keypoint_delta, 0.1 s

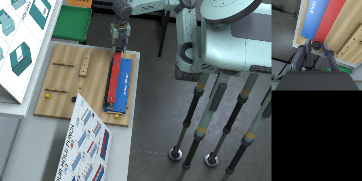R 51 1366 1384, 0 100 0, -95 0 -31, 36. Base. Camera 2311, 8 77 63, 100 -10 0

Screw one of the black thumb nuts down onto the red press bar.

R500500500485500523515500476 B500500500
